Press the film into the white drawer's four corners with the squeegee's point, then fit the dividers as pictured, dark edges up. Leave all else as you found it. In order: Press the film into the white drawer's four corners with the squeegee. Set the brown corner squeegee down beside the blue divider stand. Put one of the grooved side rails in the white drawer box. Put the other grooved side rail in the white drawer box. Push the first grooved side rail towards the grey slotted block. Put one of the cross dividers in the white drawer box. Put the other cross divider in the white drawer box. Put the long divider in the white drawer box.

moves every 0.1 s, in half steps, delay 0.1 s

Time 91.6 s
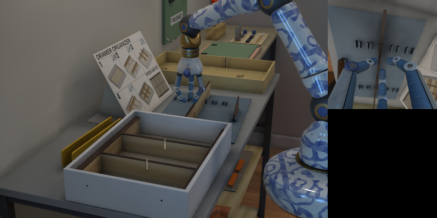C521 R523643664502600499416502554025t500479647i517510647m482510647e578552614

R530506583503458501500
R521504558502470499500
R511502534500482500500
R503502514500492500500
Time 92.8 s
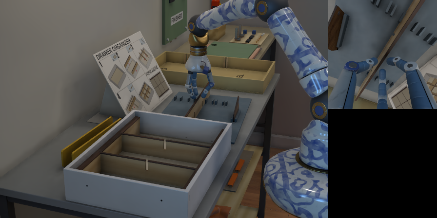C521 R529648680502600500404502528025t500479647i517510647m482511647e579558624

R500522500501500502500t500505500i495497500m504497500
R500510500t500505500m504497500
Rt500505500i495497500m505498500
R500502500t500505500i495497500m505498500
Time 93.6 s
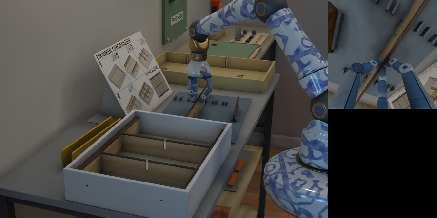C521 R529651680501600500404501528008t500486647i511506647m491506648e579558624

Rt500503499i498498499m503498498
Rt500516492i482489489m517489487
Rt500528483i468482474m530481472
R500500500t500534474i463478462m536477460
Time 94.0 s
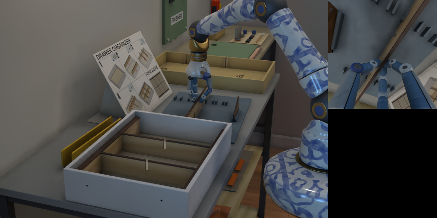C521 R529652680501600500404501528001t500489646i506505645m495505646e578558624

Rt500533475
hold
R500498500
R500486500
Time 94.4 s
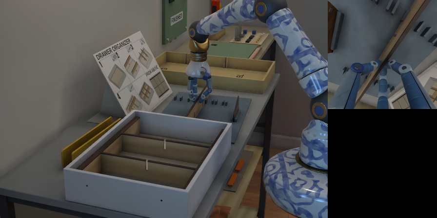C521 R529652680501600500404501528000t500490646i506505645m496505645e578558624

R500470500
R500446500
R499424498
R500406496
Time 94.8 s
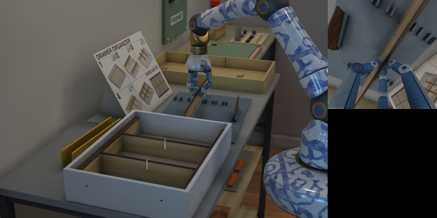C521 R529641680501600500404501528000t500490646i506505645m496505645e580556622

R498398490
R492414471
R483438447
R474466418
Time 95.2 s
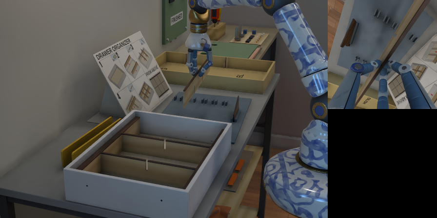C521 R527623674500600500404500528000t500490646i506505645m496505645e583551616

R466486397500502500500
R462498386
R460504380497502499500
R461506376497502499500
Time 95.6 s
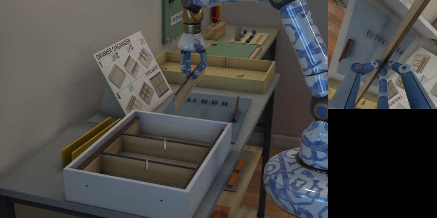C521 R520622650501600500404501529000t500490646i506505645m496505645e584545603

R461506378
R461504376498502501500
R461506376498504501500
R461506378
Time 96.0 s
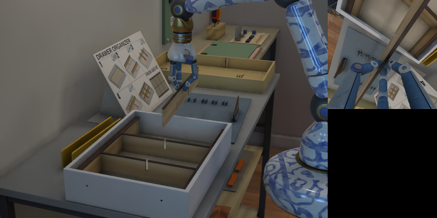C521 R512624624501600500405501531000t500490646i506505645m496505645e585542594

R461506378
R461504376498502501500
R459504377
R460506380498502501500
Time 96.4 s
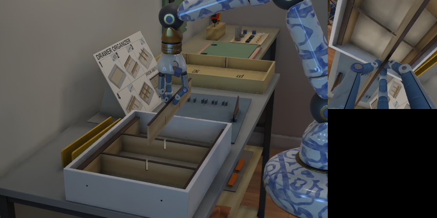C521 R504625597501600501405501532000t500490646i506505645m496505645e581542587

R463506382
R467502393498502501500
R473502410
R482500439
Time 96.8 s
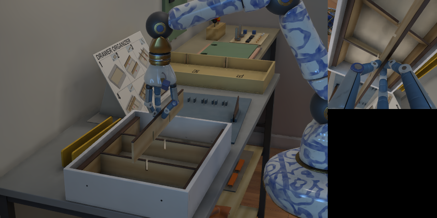C521 R497626574501600500406501534000t500490646i506505645m496505645e575545581

R489500466
R494500485
R498502494
R500502500
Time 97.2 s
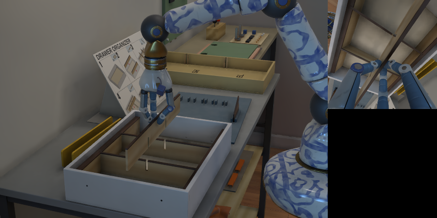C521 R495626569501600500406501533000t500490646i506505645m496505645e573545580

hold
hold
R499502503501502502500
R499508503
R501514502500502500500e495502508
